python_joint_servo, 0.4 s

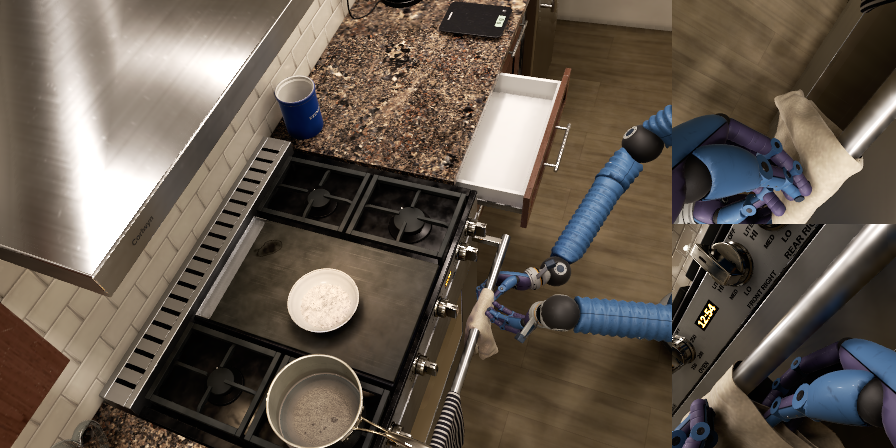R joints 34 22 -47 67 106 37 27, 951 -185 712, 84 53 8, 53 -85 0, 1, tips 15 37 144, 23 53 141, 6 53 141, -10 50 138. L joints 55 1 -40 52 53 -66 150, 974 -138 772, 48 -83 -29, 21 -21 96, 0, tips 14 -45 142, 24 -42 142, 6 -49 144, -10 -42 138. Torso joints 367. Camera 1418 565 2310, -9 -61 -79, -92 36 -17
right.servo_j([0.594, 0.387, -0.822, 1.175, 1.859, 0.647, 0.465])
right.gripper.move(0.001)
right.move_thumb(0.015, 0.037, 0.144)
right.move_index(0.023, 0.053, 0.141)
right.move_middle(0.006, 0.053, 0.141)
right.move_ring(-0.010, 0.050, 0.138)
left.servo_j([0.960, 0.018, -0.701, 0.908, 0.929, -1.150, 2.611])
left.gripper.move(0.000)
left.move_thumb(0.014, -0.045, 0.142)
left.move_index(0.024, -0.042, 0.142)
left.move_middle(0.006, -0.049, 0.144)
left.move_ring(-0.010, -0.042, 0.138)
torso.move(0.367)

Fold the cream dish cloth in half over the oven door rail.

right.servo_j([0.593, 0.387, -0.821, 1.179, 1.863, 0.648, 0.458])
right.gripper.move(0.007)
right.move_thumb(0.015, 0.030, 0.144)
right.move_index(0.023, 0.054, 0.141)
right.move_middle(0.006, 0.054, 0.142)
right.move_ring(-0.010, 0.054, 0.138)
left.servo_j([0.961, 0.015, -0.701, 0.902, 0.929, -1.149, 2.608])
left.move_thumb(0.016, -0.060, 0.140)
left.move_index(0.021, -0.035, 0.139)
left.move_middle(0.006, -0.041, 0.140)
